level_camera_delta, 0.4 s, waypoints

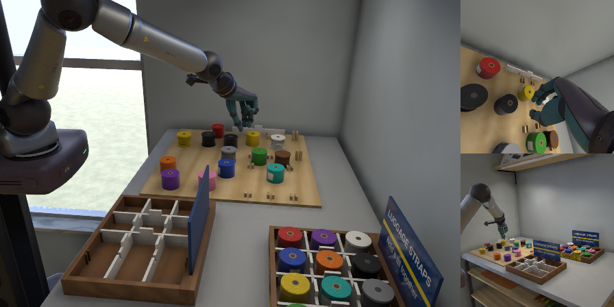R 48 362 1022, 23 97 -3, 59 -11 80, 15, tips 15 32 125, 23 62 125, 7 62 126, -10 40 66, -22 39 59. Base. Camera 455, 1 41 91, 100 -2 0

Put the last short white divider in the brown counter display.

R556516630501439495501t500499500i500500500m500501500r500500500l501500500
